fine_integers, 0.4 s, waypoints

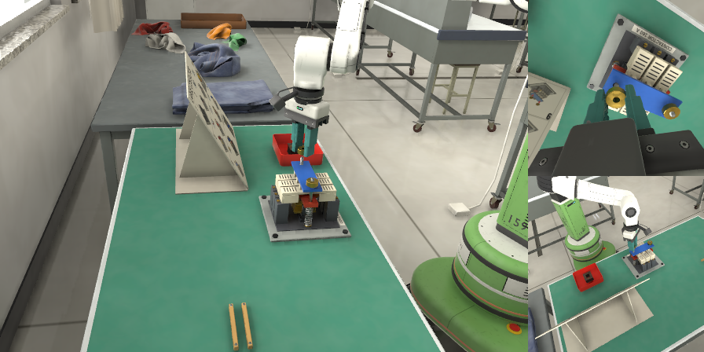R 815 -160 162, 0 0 -100, -27 96 0, 26. Base. Camera 1410 636 639, -46 -74 -49, -86 50 4
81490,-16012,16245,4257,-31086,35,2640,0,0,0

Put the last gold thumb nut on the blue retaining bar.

81547,-15953,15929,4205,-31087,15,40,-13,7,1
